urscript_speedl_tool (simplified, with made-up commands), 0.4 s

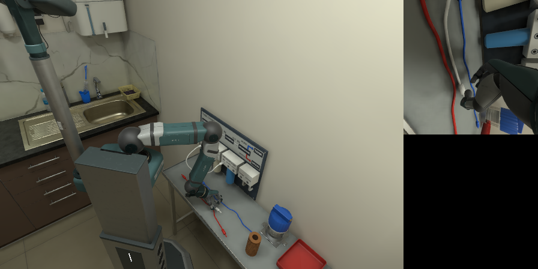R 121 1108 805, 43 80 -42, 65 5 76, 12, tips 18 28 106, 17 66 108, 6 43 74. Base. Camera 1933, 1 59 81, 100 -3 0

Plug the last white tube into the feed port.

speedl(in_tool([0.027, 0.007, 0.049, 0.00, -0.04, -0.02]), a=5)
rq_move(244)
set_thumb([0.000, 0.013, 0.000])
set_index([0.003, -0.013, 0.000])
set_middle([0.000, 0.000, 0.000])
set_base([0.000, 0.000, 0.000])
